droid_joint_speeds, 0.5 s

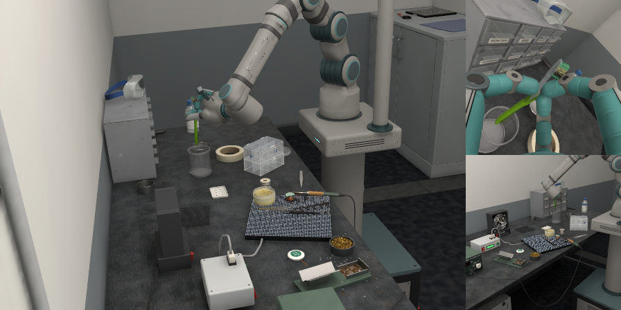R joints -32 22 14 99 99 -81 37, 575 30 250, 52 -83 -21, -83 -55 12, 7, tips 0 -17 161, 8 5 160, -12 7 161. Camera 735 1834 849, -14 -91 -40, -98 18 -6

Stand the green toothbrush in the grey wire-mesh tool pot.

[0.01, 0.17, 0.14, 0.01, -0.05, 0.04, 0.21, 1.00, 0.000, 0.000, 0.000, 0.000, 0.000, 0.000, 0.000, 0.000, 0.000]
